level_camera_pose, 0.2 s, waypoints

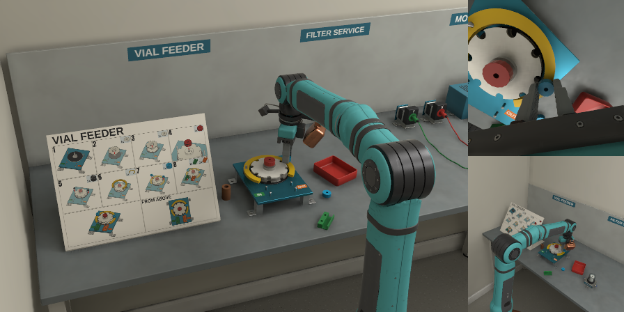R 178 924 1485, 0 100 0, 27 0 96, 24. Camera 1012, 1 53 85, 100 -2 0
R544731621500600500527500596024

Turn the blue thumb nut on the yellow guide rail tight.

R544731621500600500529500596015
